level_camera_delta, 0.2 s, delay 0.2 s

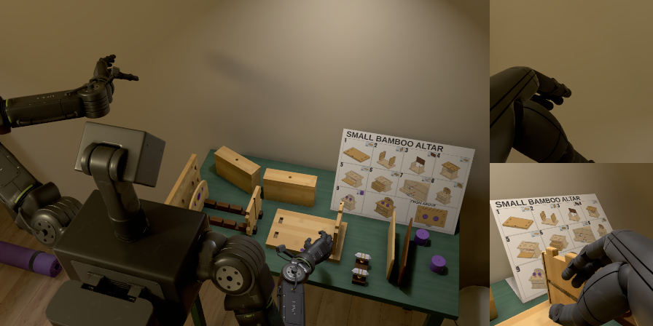R 147 1195 865, 2 54 84, 91 -37 21, 27, tips 12 19 105, 18 59 106, 3 59 106, -11 60 102, -23 61 92. L -382 722 1121, 51 43 74, 71 28 -65, 81, tips 13 10 103, 18 -89 104, 3 -89 105, -11 -90 102, -24 -88 86. Base. Camera 1342, -4 70 71, 100 6 0

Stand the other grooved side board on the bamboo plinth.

R458479544489443474499t500500500i500499500m500500500r500500500l500500500 L501500501 B500500500
